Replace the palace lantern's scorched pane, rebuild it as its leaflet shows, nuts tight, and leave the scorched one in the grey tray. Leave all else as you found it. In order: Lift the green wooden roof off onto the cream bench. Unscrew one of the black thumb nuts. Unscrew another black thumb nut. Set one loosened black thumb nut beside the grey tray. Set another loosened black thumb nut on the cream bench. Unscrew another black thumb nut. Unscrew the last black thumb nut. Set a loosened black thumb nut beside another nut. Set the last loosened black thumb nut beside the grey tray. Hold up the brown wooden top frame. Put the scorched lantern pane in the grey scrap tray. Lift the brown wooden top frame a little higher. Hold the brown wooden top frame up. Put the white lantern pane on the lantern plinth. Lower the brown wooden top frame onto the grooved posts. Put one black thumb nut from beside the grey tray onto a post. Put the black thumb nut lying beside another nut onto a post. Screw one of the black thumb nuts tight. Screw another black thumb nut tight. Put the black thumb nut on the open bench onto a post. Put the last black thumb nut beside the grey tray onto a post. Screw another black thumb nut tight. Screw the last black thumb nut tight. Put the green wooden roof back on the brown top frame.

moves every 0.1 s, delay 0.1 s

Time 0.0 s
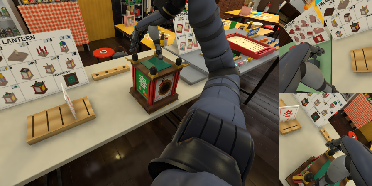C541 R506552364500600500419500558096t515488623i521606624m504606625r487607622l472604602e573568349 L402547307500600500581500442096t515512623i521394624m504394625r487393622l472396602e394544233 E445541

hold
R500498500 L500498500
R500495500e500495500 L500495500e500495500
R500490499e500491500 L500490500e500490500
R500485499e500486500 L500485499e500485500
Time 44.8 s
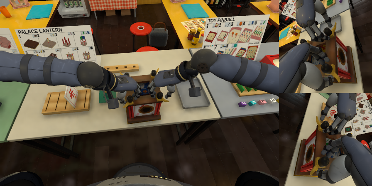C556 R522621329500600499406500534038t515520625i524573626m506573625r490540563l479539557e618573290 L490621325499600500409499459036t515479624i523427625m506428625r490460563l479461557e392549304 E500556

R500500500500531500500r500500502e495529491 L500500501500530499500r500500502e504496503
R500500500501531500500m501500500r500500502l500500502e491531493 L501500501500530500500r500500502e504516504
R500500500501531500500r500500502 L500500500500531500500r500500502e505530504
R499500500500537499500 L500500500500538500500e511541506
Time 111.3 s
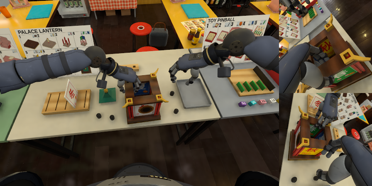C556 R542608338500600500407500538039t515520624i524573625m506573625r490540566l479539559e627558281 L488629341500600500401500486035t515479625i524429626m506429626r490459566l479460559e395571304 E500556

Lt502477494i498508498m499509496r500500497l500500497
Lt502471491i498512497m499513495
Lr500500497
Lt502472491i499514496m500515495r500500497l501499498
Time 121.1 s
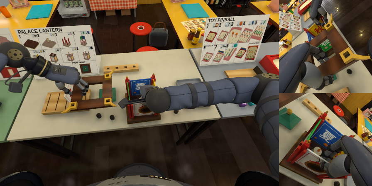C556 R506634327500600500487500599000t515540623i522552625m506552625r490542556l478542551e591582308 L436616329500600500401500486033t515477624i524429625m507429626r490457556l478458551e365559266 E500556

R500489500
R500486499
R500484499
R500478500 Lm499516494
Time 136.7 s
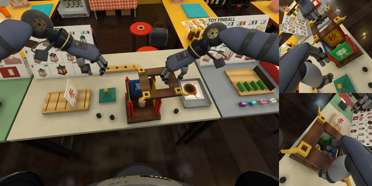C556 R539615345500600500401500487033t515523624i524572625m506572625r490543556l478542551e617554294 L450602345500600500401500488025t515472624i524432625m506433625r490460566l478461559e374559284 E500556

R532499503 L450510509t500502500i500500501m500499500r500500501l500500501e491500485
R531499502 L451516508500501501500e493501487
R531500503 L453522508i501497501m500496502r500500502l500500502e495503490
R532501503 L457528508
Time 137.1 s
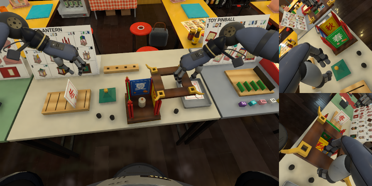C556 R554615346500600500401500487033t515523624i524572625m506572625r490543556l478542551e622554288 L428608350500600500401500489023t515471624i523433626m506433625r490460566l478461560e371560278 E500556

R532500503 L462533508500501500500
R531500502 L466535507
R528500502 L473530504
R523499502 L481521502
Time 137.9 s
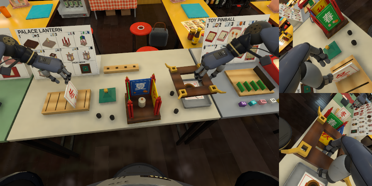C556 R572616347500600500401500487033t515523624i524572625m506572625r490543556l478542551e626555283 L408627353500600500400500490025t515473624i524433625m506433625r490460566l479461560e372566278 E500556

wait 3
R500499499
hold
R500499500500500500500
hold
hold
L500508499t500498500i500502500m500502500
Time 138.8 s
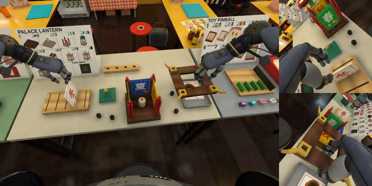C556 R572615347500600500401500487033t515523624i524572625m506572625r490543556l478542551e626555283 L408627353500600500400500490025t515473624i524433625m506433625r490460566l479461560e372566278 E500556

L499517499500501500500t501488497i499507498m500507497r500500498l500500498
L499520499t500496499i499503499m500502499r500499500l501500500
L500519500t501487497i499507498m500506498r500500498l500500498
L500518499t500502501i500499501m500499501r500500501l500500501
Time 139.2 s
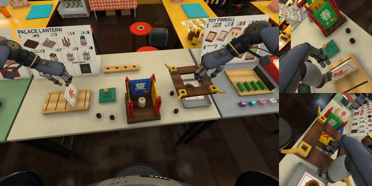C556 R572615347500600500401500487033t515523624i524572625m506572625r490543556l478542551e626555283 L408634353500600500400500491014t516466622i523438624m506437624r490460565l479461559e373569279 E500556

L500515499t501493498i500503499m500504499r500500498l500500499e502502503
L500514500t499508503i501496502m500496502r500500501l500500501
L500511500t499507502r500500501
L501507499
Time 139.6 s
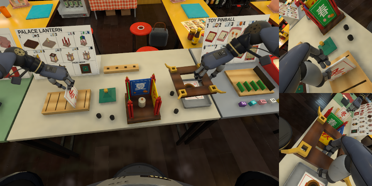C556 R572615347500600500401500487033t515523624i524572625m506572625r490543556l478542551e626555283 L408641353500600500400500491013t516465623i523438625m506438624r490460565l478461559e374571280 E500556

L500502500
R500499499
Lt500495500i500506499m500505500
Li500507499
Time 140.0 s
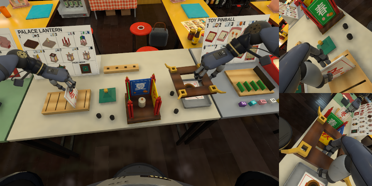C556 R572615347500600500401500487033t515523624i524572625m506572625r490543556l478542551e626555283 L408642353500600500400500491020t515471624i524436626m506435626r490460566l478461559e374571280 E500556

Lm500506500
Lt500496500i500505500m500506500
Lt500496500i500504500m500506499
Lt500496500i500504500m500506499
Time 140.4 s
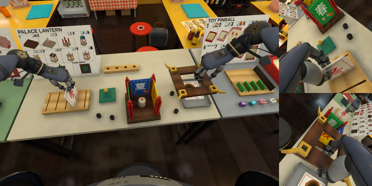C556 R572615347500600500401500487033t515523624i524572625m506572625r490543556l478542551e626555283 L408642353500600500400500491005t515464624i524445625m506444625r490460566l478461559e374571280 E500556

Lt500496500i500505500m500505500
Lt500499500i500502500m500500501
Lt502481493i498508497m499507496r500500499l501500499
Lt505464481i495516492m498515490r500500497l501500497
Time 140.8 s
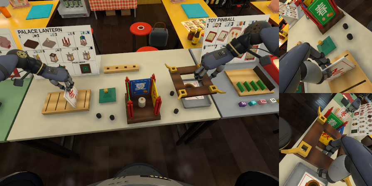C556 R572615347500600500401500487033t515523624i524572625m506572625r490543556l478542551e626555283 L408642353500600500400500491001t515462625i524447626m506447625r490460566l478461559e374571280 E500556

Rt504527491i498484496 Lt508454469i494522487m498521485
Lt508457471i495523487r500500497
L500499500500501500500t507456471i497524487m496522486r500500497l500500498
Li495524487l501500498
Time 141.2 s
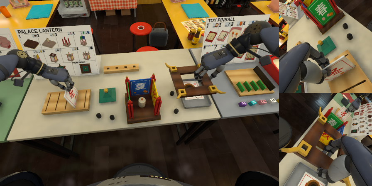C556 R572615347500600500401500487033t516524624i524572625m506572625r490543556l478542551e626555283 L408642353500600500400500491000t516460623i523447625m507447624r490460562l479461556e374571280 E500556

R499499500 Lr500500497l501499498
L499500499500499501500r500500497l500499498
hold
L500499499500500500500i494523487r500499498l500500498
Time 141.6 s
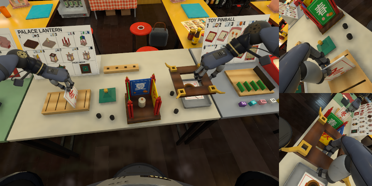C556 R572615347500600500401500487033t517524624i523572625m506572625r490543556l478542551e626555283 L408642353500600500400500491000t516460624i524448625m507448625r490460559l479460553e374571280 E500556

L500499500
Lr500499498l500499498
Rt501527492m500486496 L500499500
L500493499
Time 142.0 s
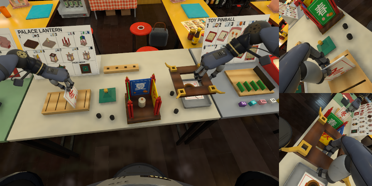C556 R572615347500600500401500487033t516524624i523572625m506572625r490543556l478542551e626555283 L408642353500600500400500491000t516460624i523447625m507448625r490459557l478459551e374571280 E500556

R501499499 L500486500r499498499
L500482500
L501480499
L505474498500497500500
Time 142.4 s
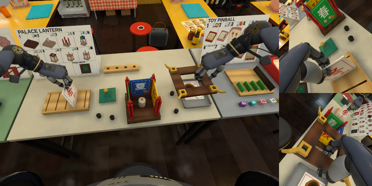C556 R572615347500600500401500487033t515523624i524571625m506572626r490543556l478542551e626555283 L408636353500600500400500491000t516460624i523447625m507447625r490457556l478459551e373569279 E500556

L510466498500494500500
L517463496500489500500
L523462493500484499500
L526462492501482499500e490483483
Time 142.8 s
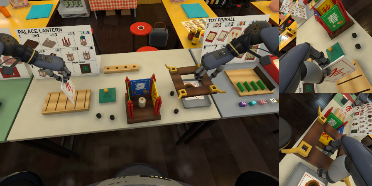C556 R572615347500600500401500487033t515523624i524571625m506571626r490543556l478542551e626555283 L415619351500600500403500475000t516460624i523447625m507447625r490457556l478459551e369563273 E500556

L526462493501482499500
L526463492500483499500
L527463493500483499500
L528465493501482499500
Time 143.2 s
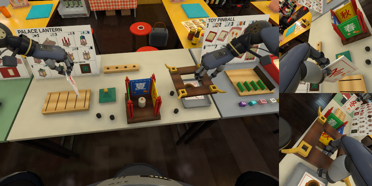C556 R572615347500600500401500487033t515523624i524571625m506571626r490543556l478542551e626555283 L427602348500600502413501450000t516460624i523447625m507447625r490457556l478459551e366557269 E500556

R499500500 L529469491501482499500
L532474490500482499500
L535479491500482499500t505457472m497523485
R501499500 L538484491501483499500
